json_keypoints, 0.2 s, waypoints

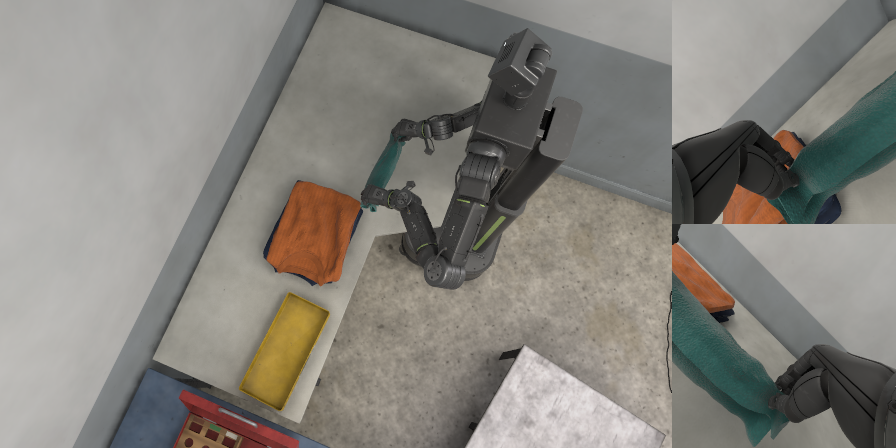R 357 21 974, 27 1 -96, 96 6 27, 4, tips 14 28 104, 19 44 106, 4 44 106, -10 40 103, -24 40 91. L 375 267 975, 27 -2 -96, -96 7 -27, 5, tips 13 -27 104, 19 -45 106, 3 -45 108, -12 -41 103, -23 -40 92. Base. Camera 201 893 2825, 13 -25 -96, -93 -37 -3
{"right": {"points": [324.6, 19.9, 1089.5, 345.2, 20.5, 970.7, 368.1, 22.0, 977.1], "thumb": [14.4, 27.8, 104.2], "index": [18.8, 44.3, 106.2], "middle": [4.5, 44.1, 106.3], "ring": [-10.5, 39.6, 102.7], "little": [-23.7, 40.0, 91.3]}, "left": {"points": [343.0, 268.7, 1090.2, 363.0, 267.5, 971.2, 387.2, 265.7, 977.9], "thumb": [12.9, -26.9, 104.3], "index": [18.8, -44.6, 106.3], "middle": [2.7, -44.9, 107.7], "ring": [-11.8, -40.7, 103.2], "little": [-23.2, -39.6, 91.9]}, "base": [0.0, 0.0, 0.000]}

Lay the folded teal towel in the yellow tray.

{"right": {"points": [323.3, 21.1, 1089.8, 345.8, 22.4, 971.5, 365.3, 23.7, 976.9], "thumb": [18.3, 67.1, 80.2], "index": [13.9, 16.3, 90.2], "middle": [4.1, 29.9, 98.2], "ring": [-10.1, 38.0, 102.0], "little": [-23.5, 40.7, 91.3]}, "left": {"points": [341.8, 270.6, 1090.0, 364.4, 269.6, 971.7, 383.7, 268.2, 977.1], "thumb": [18.4, -68.9, 79.4], "index": [13.7, -16.0, 90.1], "middle": [4.6, -28.5, 98.3], "ring": [-10.9, -38.1, 101.9]}, "base": [0.1, 0.0, 0.000]}
